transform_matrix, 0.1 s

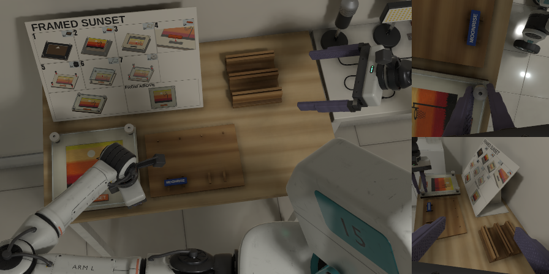R 531 -1 1066, 19 82 -54, 98 -22 0, 128. L 299 413 845, 0 0 -100, -88 -47 0, 25. Base. Camera -64 210 2131, 38 2 -92, 5 -100 0
right matrix: 0.119 0.975 0.186 0.531 0.531 -0.221 0.818 -0.001 0.839 0.002 -0.544 1.066; gripper: 0.128
left matrix: 0.472 -0.882 -0.002 0.299 -0.882 -0.472 -0.002 0.413 0.001 0.002 -1.000 0.845; gripper: 0.025
base: 0.000 0.000 0.000

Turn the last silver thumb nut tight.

left matrix: 0.039 -0.999 -0.002 0.299 -0.999 -0.039 -0.001 0.413 0.001 0.002 -1.000 0.845; gripper: 0.020
